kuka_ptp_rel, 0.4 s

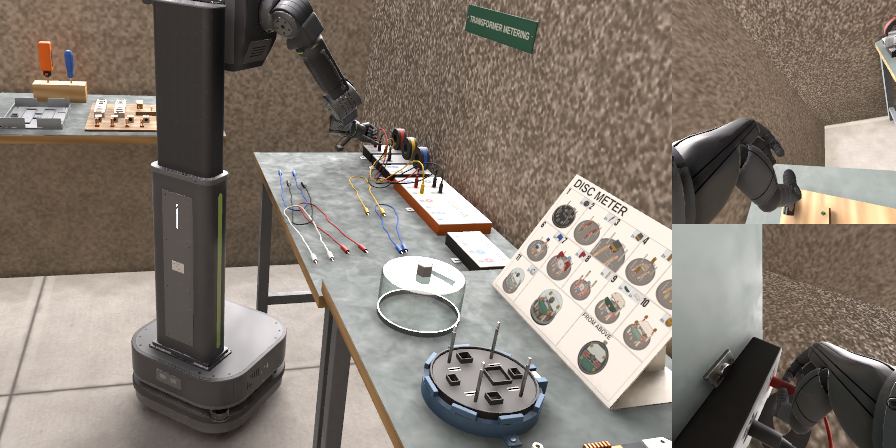R joints 30 23 -58 59 -43 -49 35, 618 -288 51, 42 -80 -43, 89 45 3, 0, tips 14 31 89, 15 48 91, 5 37 52, -8 36 47, -19 35 43. L joints 18 115 -31 135 74 -33 40, 394 347 349, 0 0 -100, -99 17 0, 11, tips 15 -23 91, 14 -56 92, 5 -37 63, -9 -34 56, -18 -33 50. Torso joints 866. Base. Camera -1530 -1153 731, 83 39 -40, 46 -89 8

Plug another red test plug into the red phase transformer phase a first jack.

R: PTP_REL {A1 -0.22, A2 0.48, A3 0.14, A4 1.12, A5 0.37, A6 -0.39, A7 -0.56}
R: SET_thumb({thumb_x -4.2, thumb_y -10.9, thumb_z 10.2})
R: SET_index({index_x -3.2, index_y 9.2, index_z 13.2})
R: SET_middle({middle_x 0.0, middle_y 0.9, middle_z -1.8})
R: SET_ring({ring_x 0.3, ring_y 1.5, ring_z -1.3})
R: SET_little({little_x -0.3, little_y 1.0, little_z -1.1})
L: PTP_REL {A1 0.27, A2 0.26, A3 -0.41, A4 0.23, A5 -0.17, A6 0.27, A7 0.17}
L: GRIP(11.0)
